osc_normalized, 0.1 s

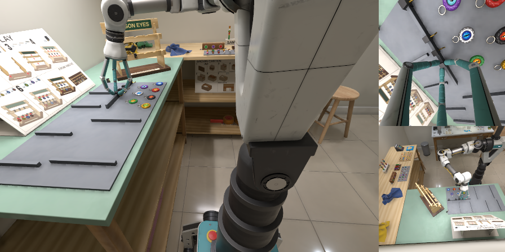R 500 -391 855, 28 0 -96, -47 87 -14, 14, tips 0 -13 199, 12 7 199, -12 7 199. Base. Camera 118 256 1143, 10 -81 -58, -99 -9 -5

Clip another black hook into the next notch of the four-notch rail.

[0.000, 0.003, 0.054, 0.000, 0.000, 0.000, 1.00, 0.000, 0.000, 0.000, 0.000, 0.000, 0.000, 0.000, 0.000, 0.000, 0.000, 0.000, 0.000]
